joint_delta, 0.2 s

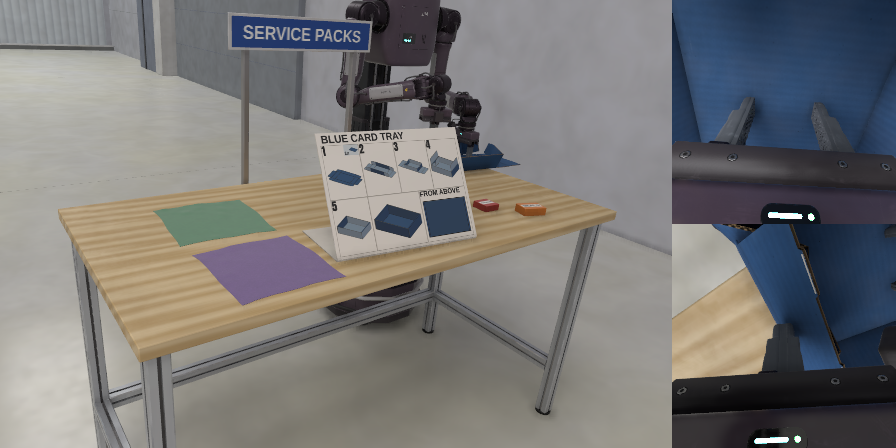R joints -1 10 -37 113 24 -108 -140, 365 -71 103, -1 0 -100, 43 90 -1, 0. L joints -7 3 -21 100 -7 -93 -67, 385 92 15, 0 0 -100, -100 10 0, 60. Torso joints 846. Base. Camera 1780 -1538 533, -75 55 -37, 57 82 7

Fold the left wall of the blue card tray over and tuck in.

R497495504494484511426500 L498504497487502516504501 T498 B500500500
